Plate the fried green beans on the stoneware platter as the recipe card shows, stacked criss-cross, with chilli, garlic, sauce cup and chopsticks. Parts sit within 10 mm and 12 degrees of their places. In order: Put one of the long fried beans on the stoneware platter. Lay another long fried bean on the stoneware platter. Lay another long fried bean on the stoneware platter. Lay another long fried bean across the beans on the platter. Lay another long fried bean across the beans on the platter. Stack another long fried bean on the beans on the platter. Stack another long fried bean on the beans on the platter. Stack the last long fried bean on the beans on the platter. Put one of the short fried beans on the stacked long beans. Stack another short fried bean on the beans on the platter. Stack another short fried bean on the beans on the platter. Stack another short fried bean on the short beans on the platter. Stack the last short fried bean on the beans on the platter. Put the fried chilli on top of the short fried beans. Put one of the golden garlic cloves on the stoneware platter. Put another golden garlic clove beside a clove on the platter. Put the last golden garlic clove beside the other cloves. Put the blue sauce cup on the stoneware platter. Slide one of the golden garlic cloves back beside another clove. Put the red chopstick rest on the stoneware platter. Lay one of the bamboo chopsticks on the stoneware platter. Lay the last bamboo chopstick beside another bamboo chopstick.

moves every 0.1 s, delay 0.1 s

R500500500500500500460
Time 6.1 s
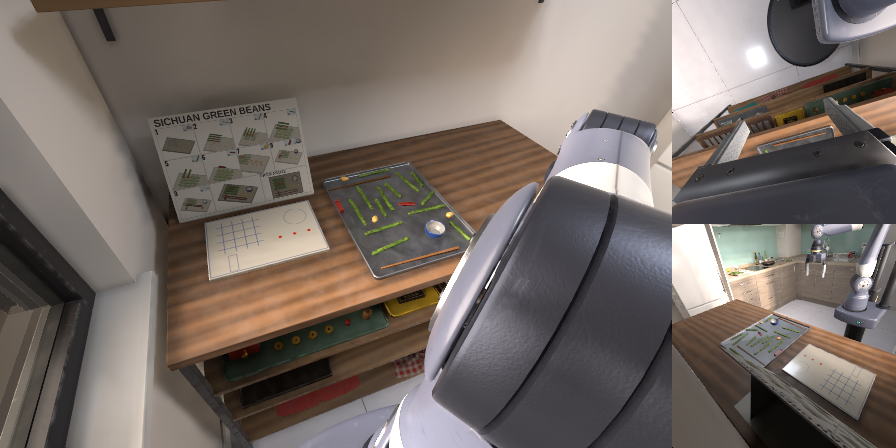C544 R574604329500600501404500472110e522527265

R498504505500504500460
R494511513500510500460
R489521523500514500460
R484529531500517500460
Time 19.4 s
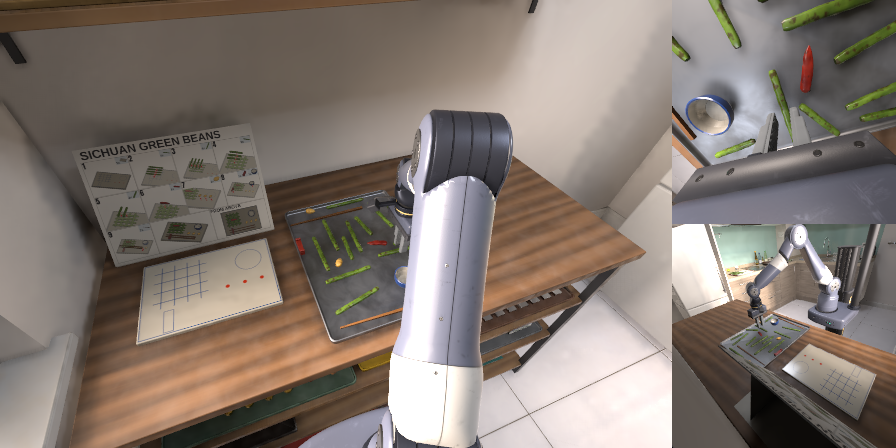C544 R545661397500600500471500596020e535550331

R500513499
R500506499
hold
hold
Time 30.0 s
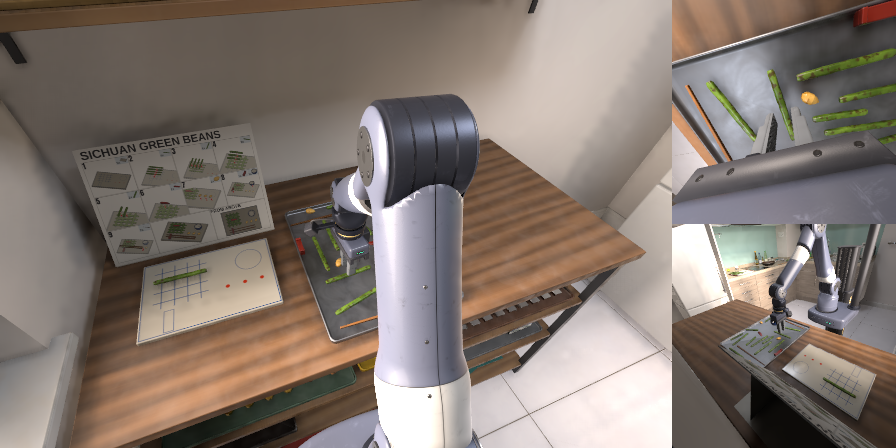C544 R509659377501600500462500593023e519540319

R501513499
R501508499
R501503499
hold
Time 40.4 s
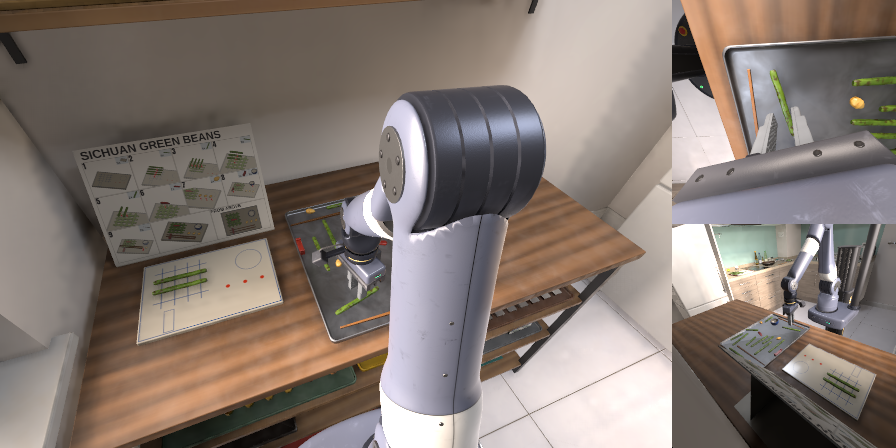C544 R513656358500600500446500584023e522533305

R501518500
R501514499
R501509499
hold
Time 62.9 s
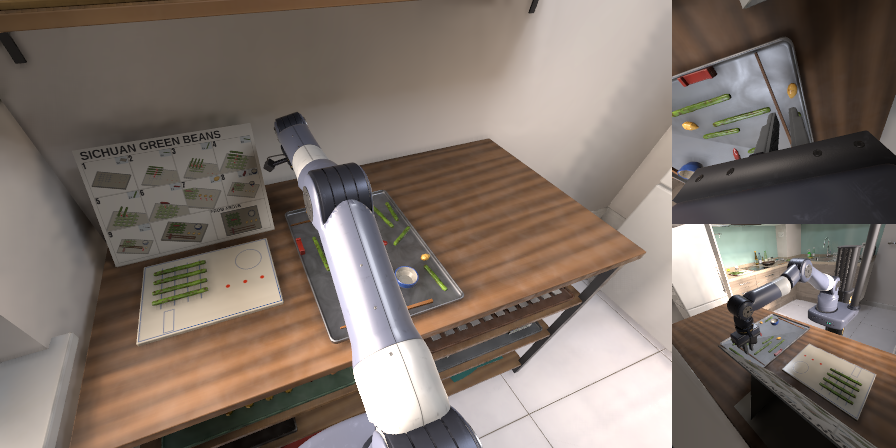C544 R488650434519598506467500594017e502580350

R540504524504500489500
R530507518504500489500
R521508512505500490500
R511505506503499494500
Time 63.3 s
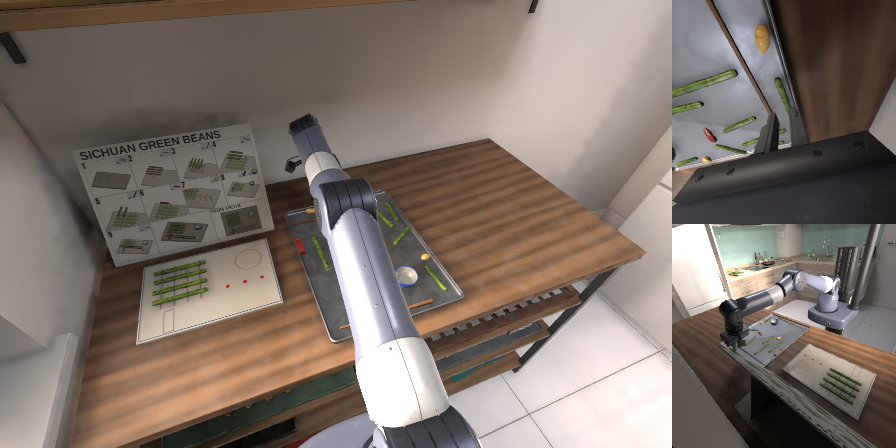C544 R504652443534593511467500595017e505590355

hold
R500499499500500499500
R500499499
hold
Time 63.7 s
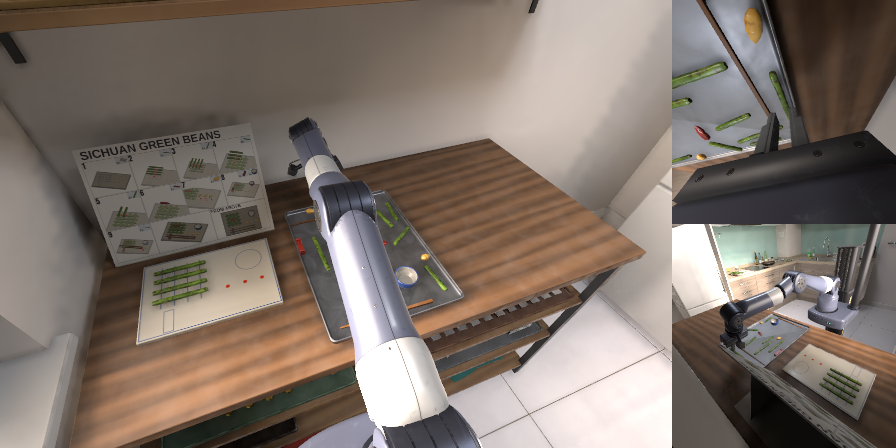C544 R505653445538592513467500594017e505592355

hold
hold
R500499499
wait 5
R501500498
hold
hold
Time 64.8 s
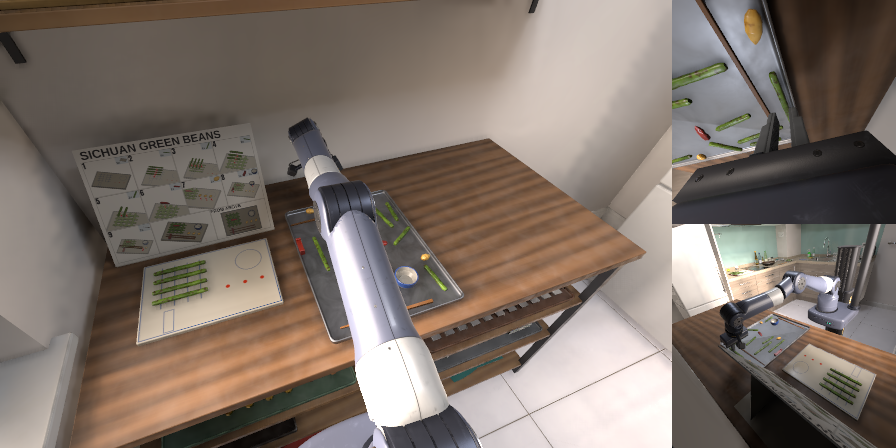C544 R505653444538592513467500594017e505592355

hold
R511510502501500500483
R520519504501499500500
R518518504
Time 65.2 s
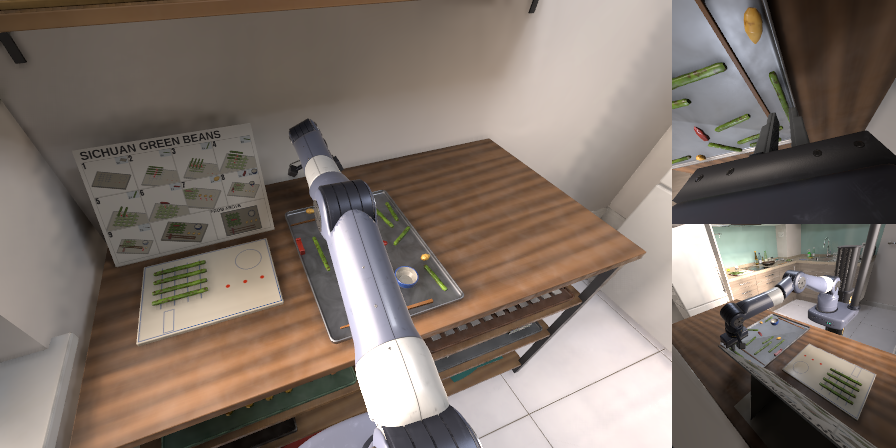C544 R507655445538591514467500594017e506592356

R508511502
R503508500
R501507499
hold
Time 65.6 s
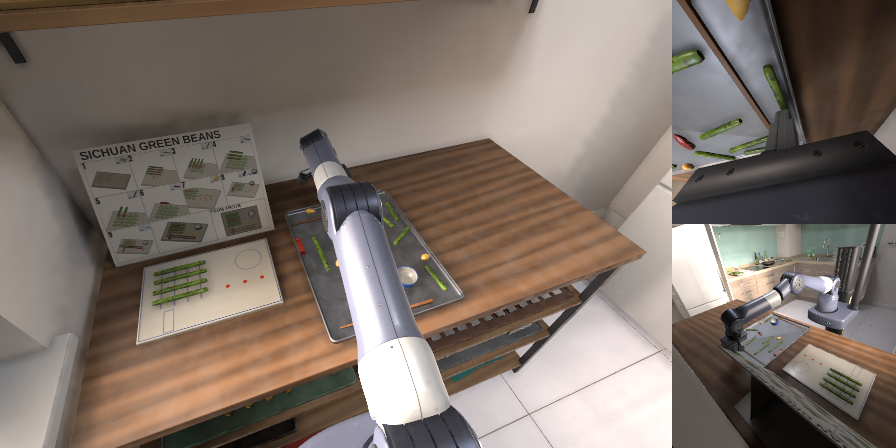C544 R512662446538591514466500594000e508594357

R500503499
hold
hold
R505502498499500500500
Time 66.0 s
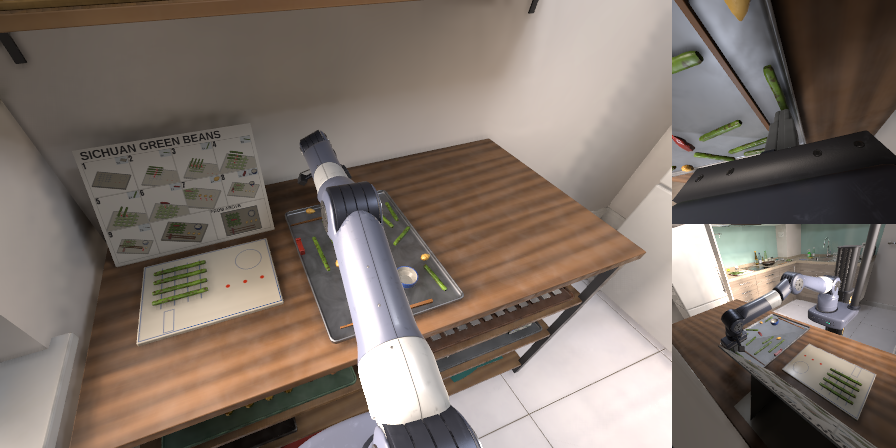C544 R512662446538591514466499594000e508594357

R510502498
R509502498
R504502498
R499502495
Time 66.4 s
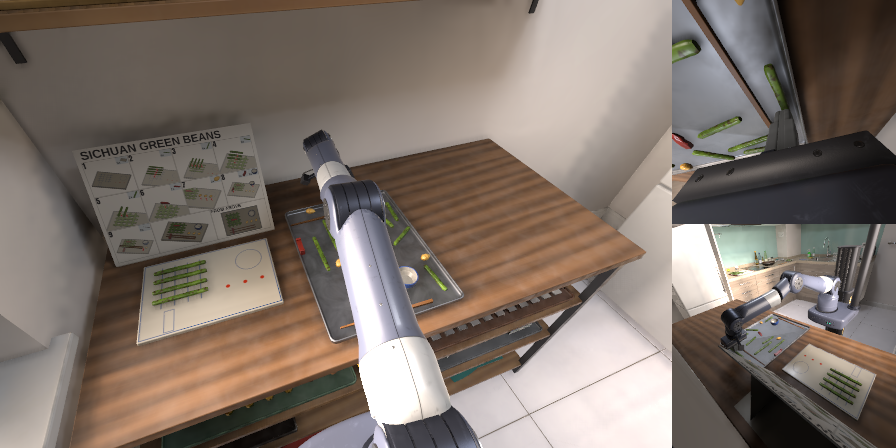C544 R514662446538591514466500594000e509593357

R496501492
hold
hold
R499498498499500500500
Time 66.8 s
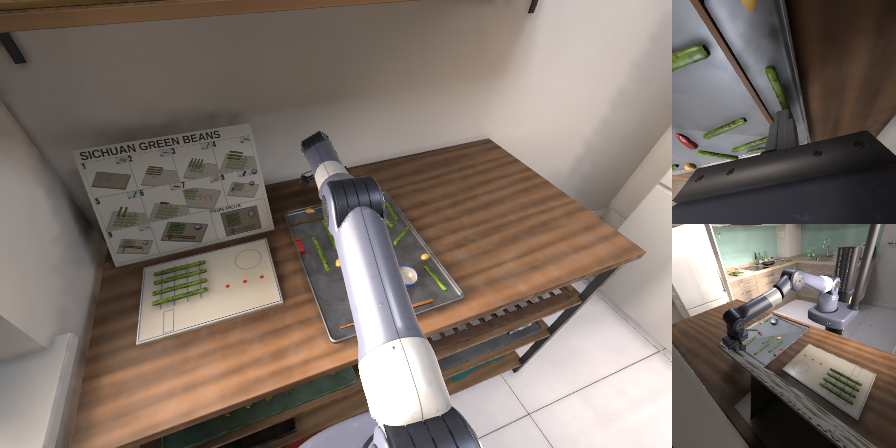C544 R513662444538591514466500594000e508590356

R498495498499500500519
R492495498
R487496497
R491498498
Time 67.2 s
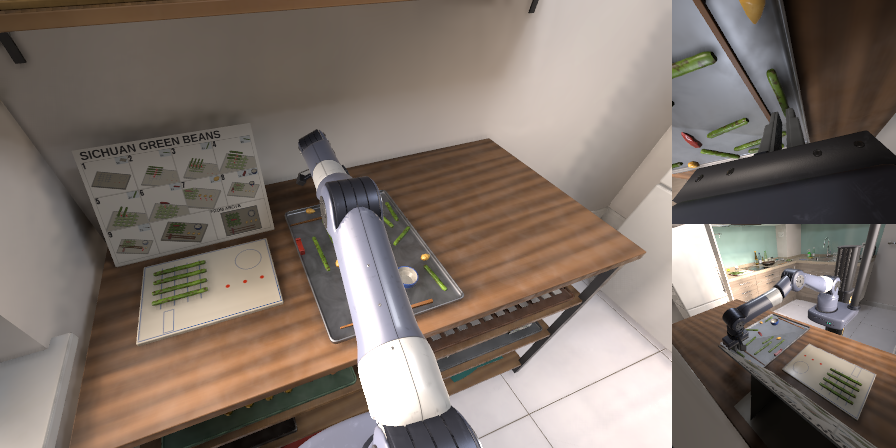C544 R510661444538591513466501594014e507590356

R498499499
R502504500
R504507500
R505507500
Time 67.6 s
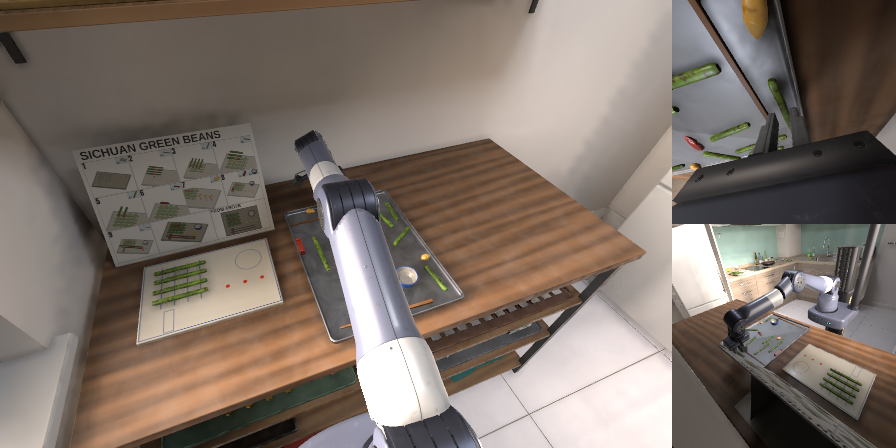C544 R509662444538591513466501594019e506591356

R503505500
hold
hold
hold
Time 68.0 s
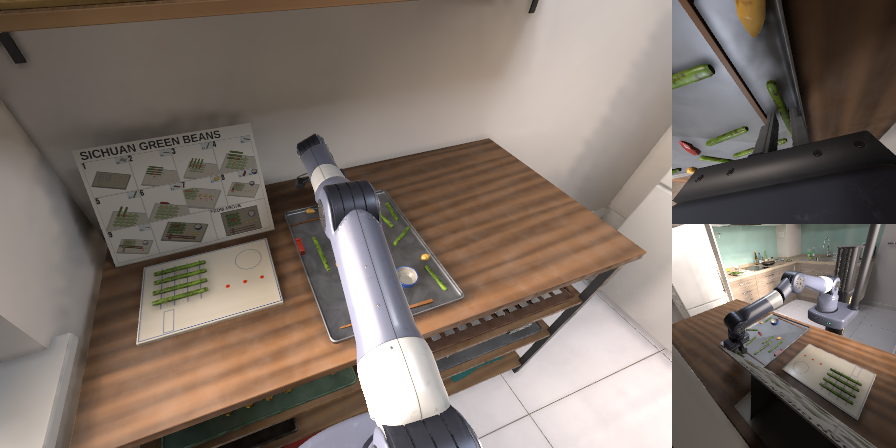C544 R510664444538591513466501594019e507592356

R501499499500500500494
hold
R501499499500500500495
R501499499500500500496
R500499499500500500497
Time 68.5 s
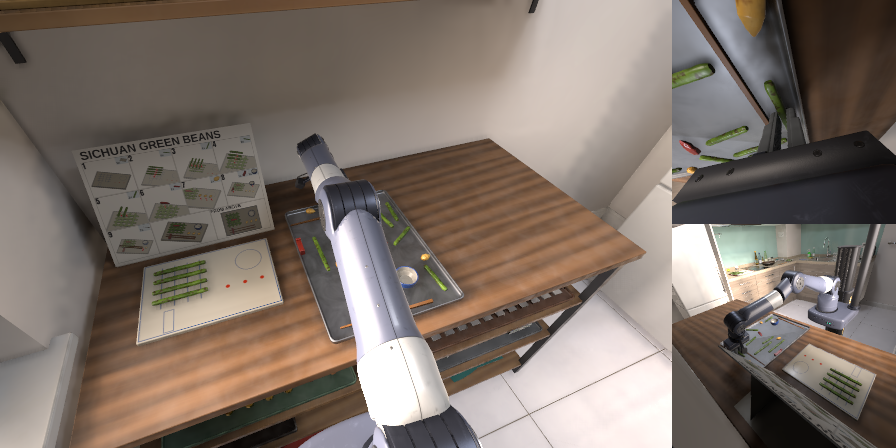C544 R510664444538591513466501594011e507592356

hold
R500500499501500500497
R501500499501500500497
R501499499500500500497
hold
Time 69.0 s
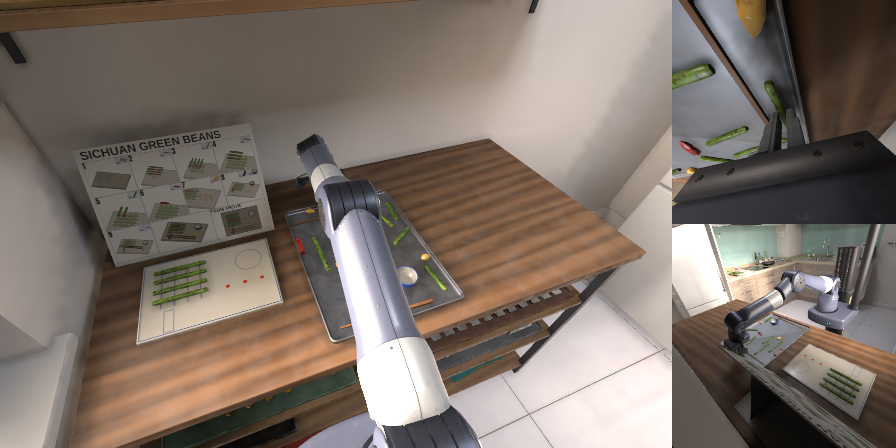C544 R510664444539591514466500594010e507592356

hold
R496488498500500500497
R490476495500499500500
R483469490500494500500
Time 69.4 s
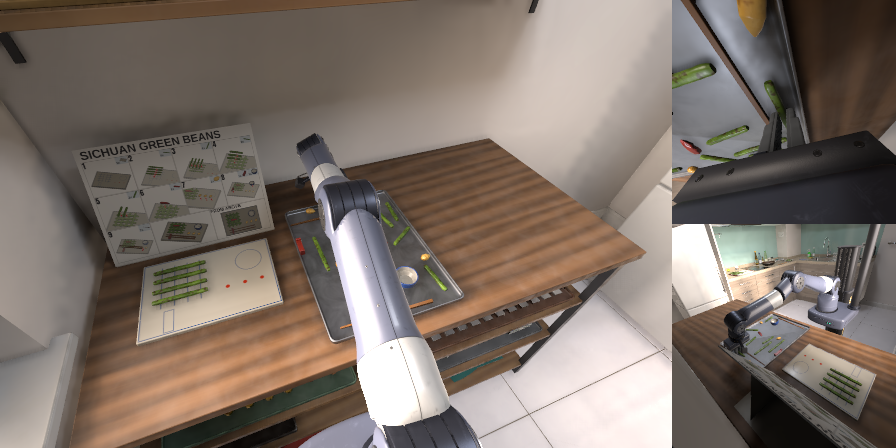C544 R509662444539591513466501594010e506591356

R478470484500489500500
R469475476500485501500
R462484470500483501500
R457492467500483500500
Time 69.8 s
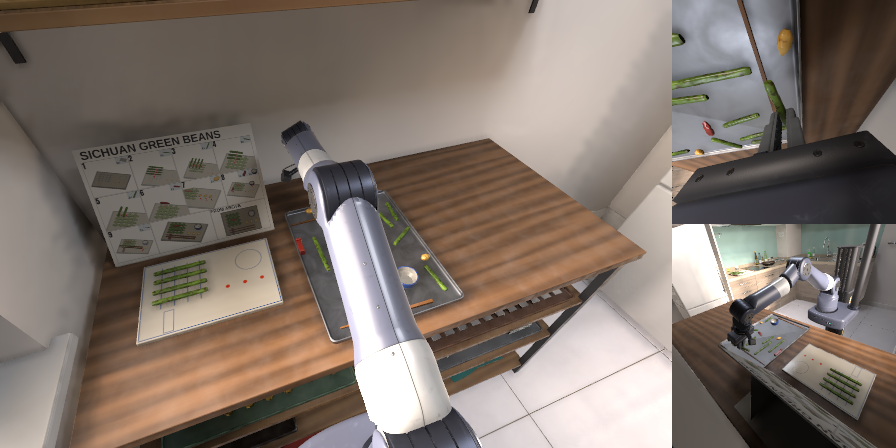C544 R499650437536591519453500588010e503576348

R456497466500482500500
R456499466500482500500
R457499467500482501500
R456499466499482501500
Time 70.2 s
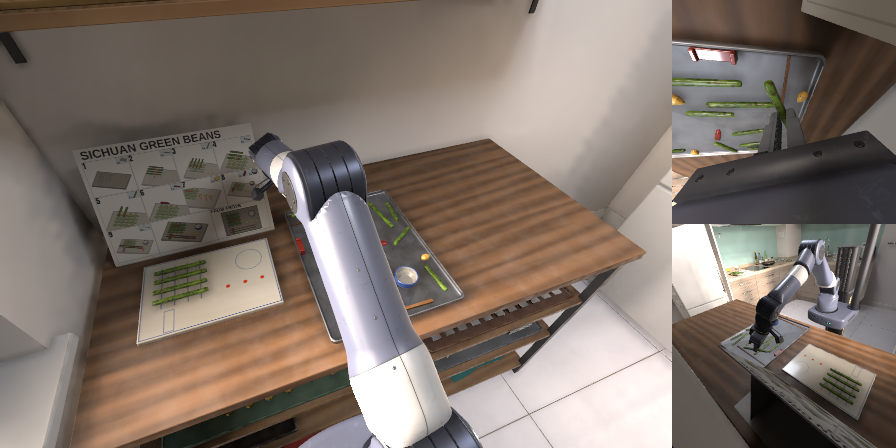C544 R480648423530591528431500572010e496563337

R457499467499483500500
R457499467500483500500
R456498466500482501500
R458498467500482501500
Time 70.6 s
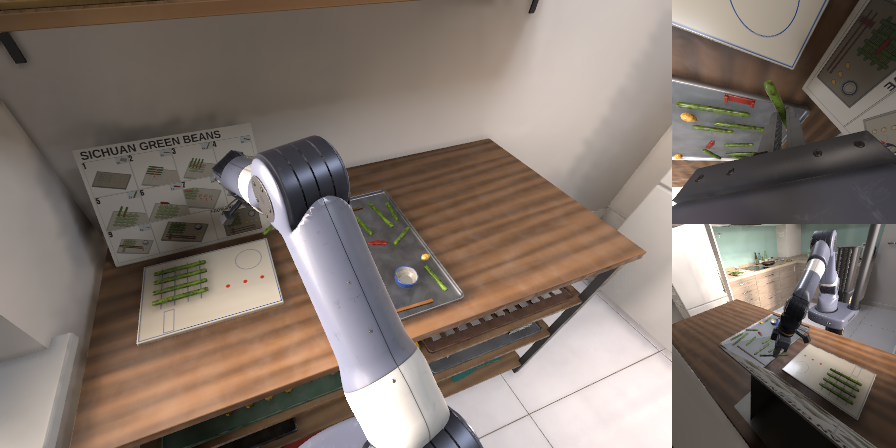C544 R460648409521591535414500551010e489556327

R457499467500482501500
R457500467499482500500
R458499467499483500500
R456499466500482501500
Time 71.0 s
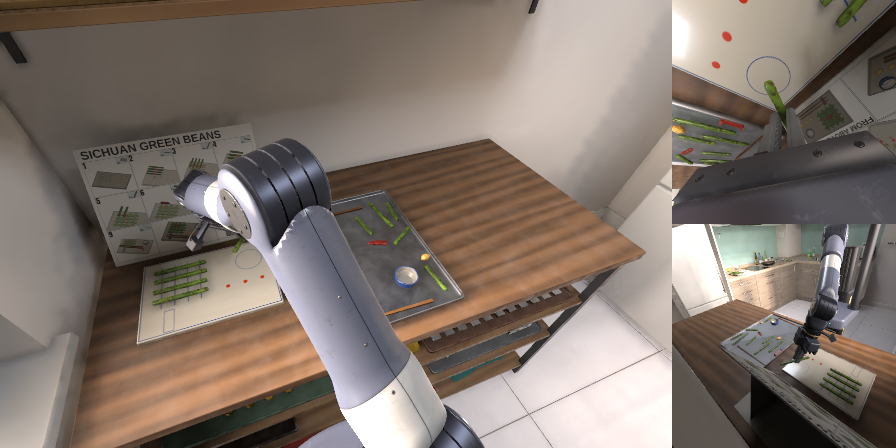C544 R441648396511591539403500526010e484553319

R457499468500482501500
R458499468500483500500
R459500468500483500500
R460501469500482501500
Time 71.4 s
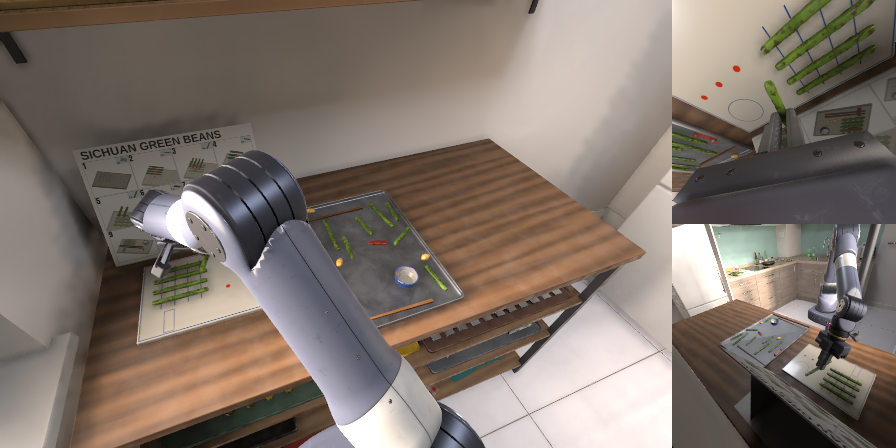C544 R421648381500591541400500499010e477553311

R464504472499483501500
R473506479499485500500
R482508485500488500500
R491505492500494501500
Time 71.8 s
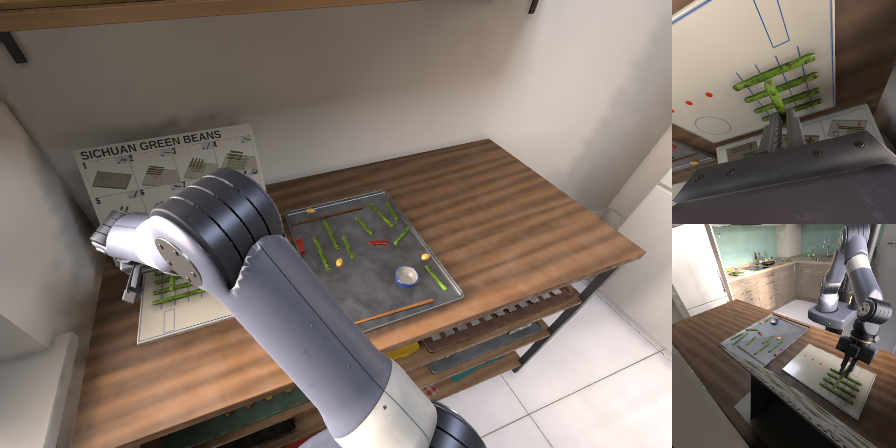C544 R405650370490591539403500474010e472555307

hold
hold
hold
hold
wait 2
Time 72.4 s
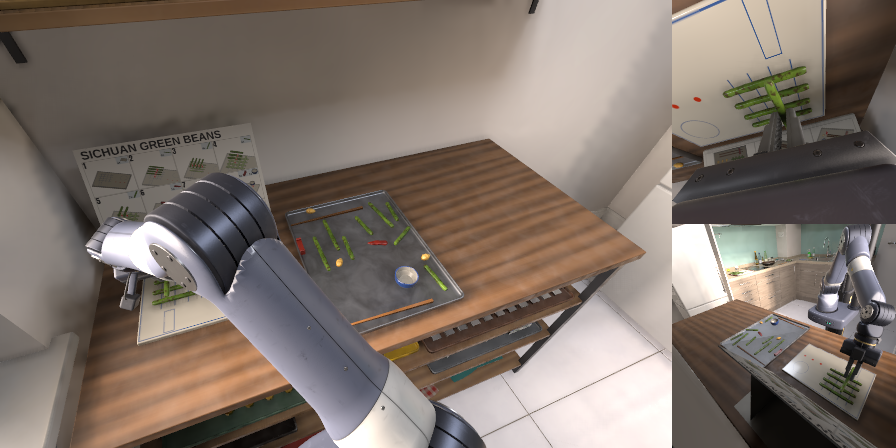C544 R402652368487591538405500469010e471555307

R502499501
hold
R501499500
hold
R501500499
R501506500
R501514501
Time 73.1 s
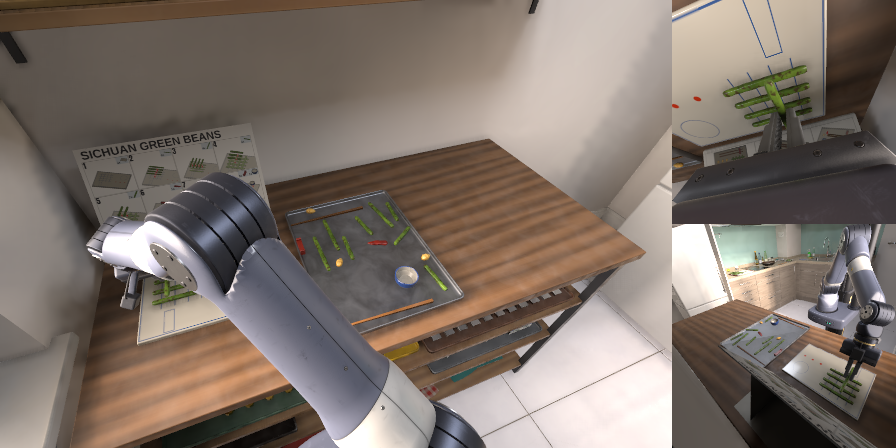C544 R402652368487591538405500469010e471555307

R501515503
R500513504
R500509503
R501506501
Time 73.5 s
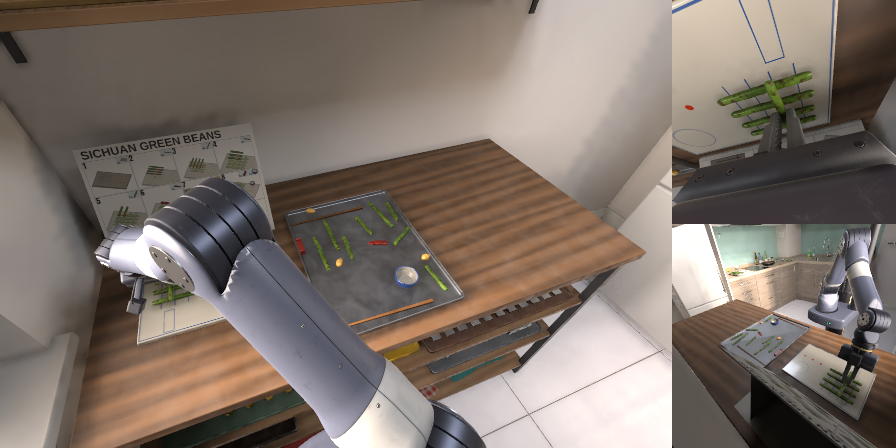C544 R402658370487591538405500469010e469558309

hold
hold
hold
R501499500500500500507
